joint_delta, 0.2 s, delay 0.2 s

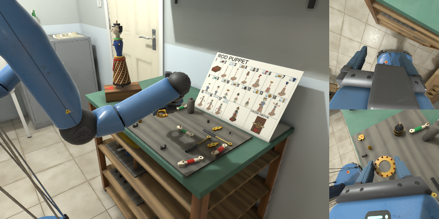R joints 25 10 97 42 -97 108, 538 -266 109, 38 56 -74, 83 -56 0, 58. L joints 4 -7 126 3 -105 -9, 424 232 107, 25 -3 -97, -9 -100 0, 94. Torso joints 673. Base. Camera -120 -724 520, 74 50 -45, 56 -83 0

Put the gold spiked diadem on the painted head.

R408522592497486651490 B500500500
